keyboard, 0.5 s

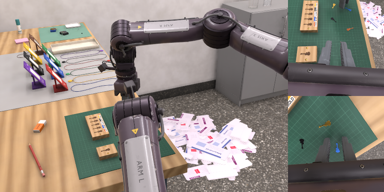R -78 545 927, -1 100 0, 29 0 96, 24. L -53 481 712, -18 61 77, 97 0 23, 18. Camera 567, -2 48 88, 100 4 0

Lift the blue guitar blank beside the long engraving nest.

R> d3 f9 q1 x3
